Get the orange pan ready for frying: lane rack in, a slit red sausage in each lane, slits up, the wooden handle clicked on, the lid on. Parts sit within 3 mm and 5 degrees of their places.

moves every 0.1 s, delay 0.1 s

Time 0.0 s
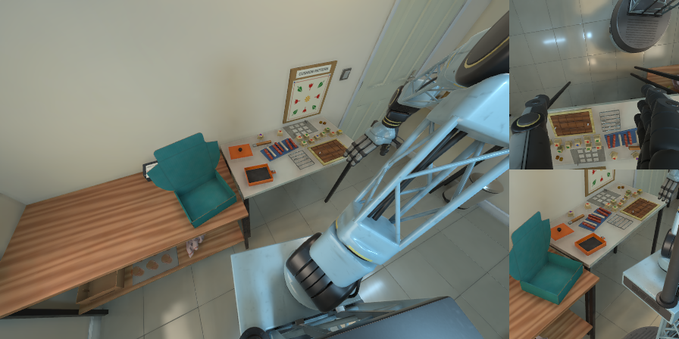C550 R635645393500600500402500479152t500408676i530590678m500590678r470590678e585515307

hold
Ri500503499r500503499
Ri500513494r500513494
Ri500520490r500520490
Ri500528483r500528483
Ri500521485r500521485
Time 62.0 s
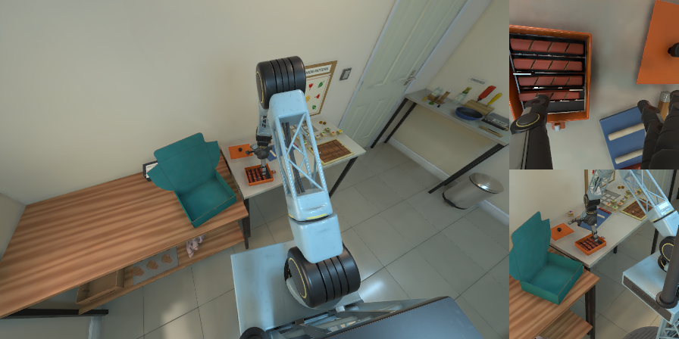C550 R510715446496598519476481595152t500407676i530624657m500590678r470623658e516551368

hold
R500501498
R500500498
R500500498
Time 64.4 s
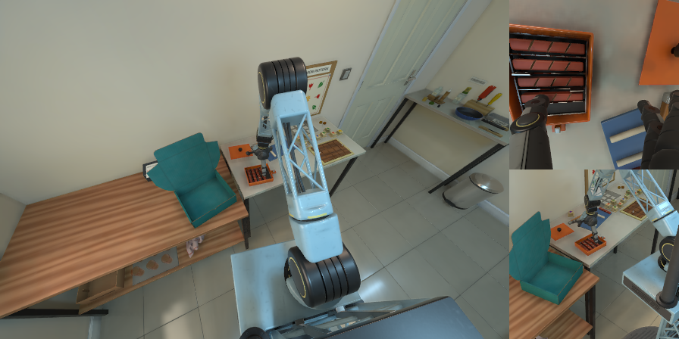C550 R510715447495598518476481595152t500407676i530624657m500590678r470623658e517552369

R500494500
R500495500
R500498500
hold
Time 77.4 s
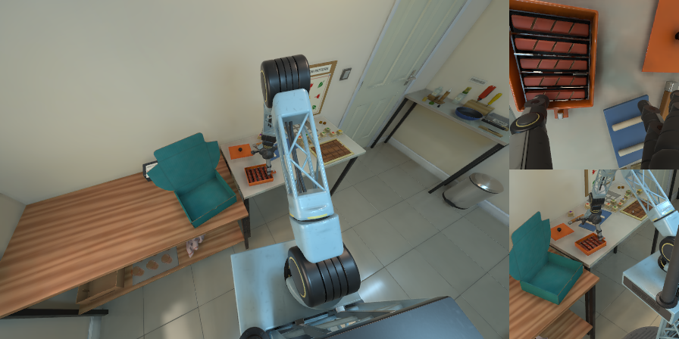C550 R518714447496598519476481595152t500407676i530625657m500591678r470623659e519551368

R500504500500500501500
R500507500
R500505502
R500501503
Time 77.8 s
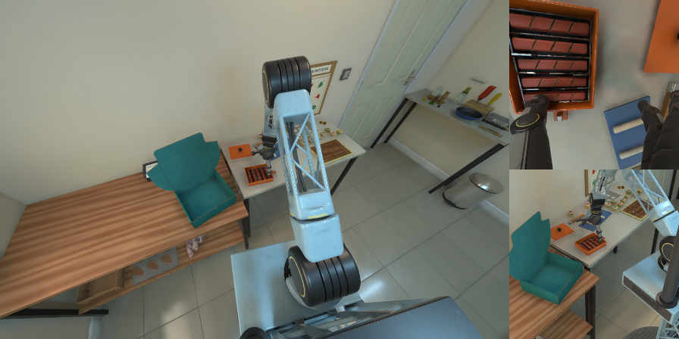C550 R518715447495598519476481595152t500407676i530625657m500591678r470623659e520552369

R500500502500500500500
R500499501
R500496501
R500494500
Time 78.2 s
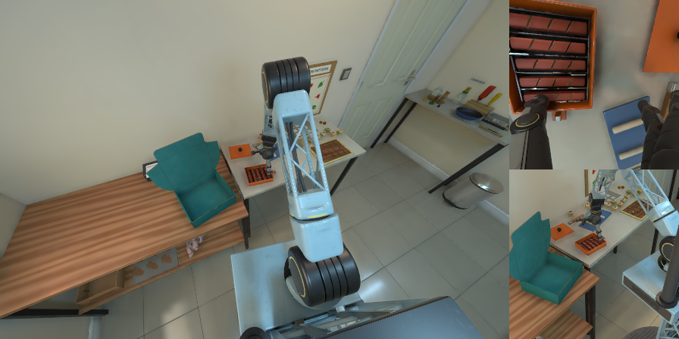C550 R518715448495598519476481595152t500407676i530625657m500591678r470623659e520552369

R500495500
hold
hold
hold
hold
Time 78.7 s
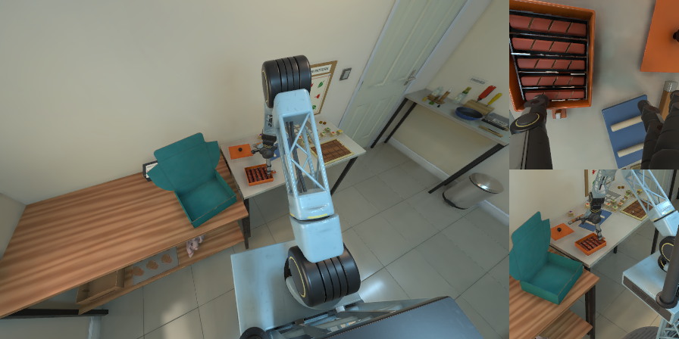C550 R518714448495598519476481595152t500407676i530625657m500591678r470623659e520551368

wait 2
Ri500498501r500501499
Ri500490508r500494505
Ri500479515r500485511
Ri500475516r500477515
Ri500475514r500481511
hold
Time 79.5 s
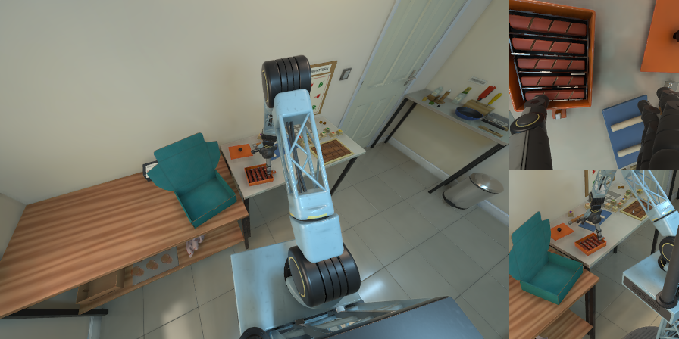C550 R518714448495598519476481595152t500407676i530602672m500591678r470600675e520551368

hold
Rr500504497
Rr500504497
R500495500t500504500i500496500m500496500r500497498
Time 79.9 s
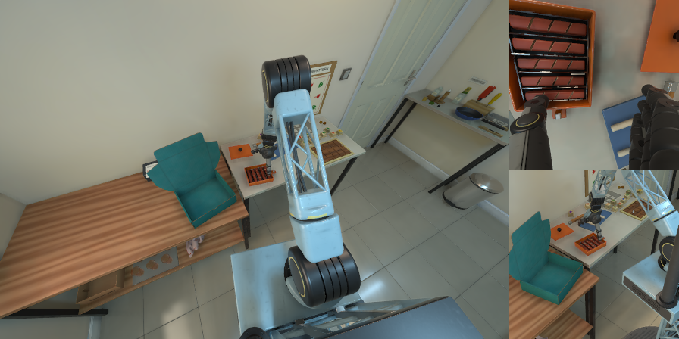C550 R518714448495598519476481595152t500407676i530591678m500591678r470590680e520551368

R500485502t500507500i500493500m500493500r500494497
R498479508t500510500i500490500m500490500r500491497
R496478519499499500500t500510500i500490500m500490500r500494498
R495484527498499500500t500510500i500490500m500490500r500493499
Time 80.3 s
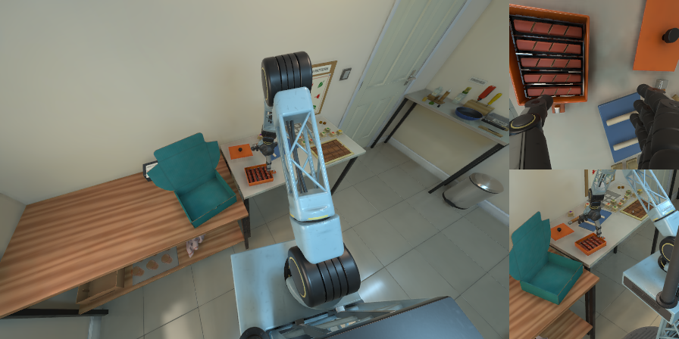C550 R517706452495598518476481595139t500417676i530580678m500579678r470580678e519548366

R494490532498499499500t500508500i500490500m500490500r500492500
R493495534498498499500t500507500i500490500m500489500r500490500
R493498535t500506500i500489500m500489500r500490500e492522515
R494500535499499500500t500507500i500489500m500489500r500489500e493524515
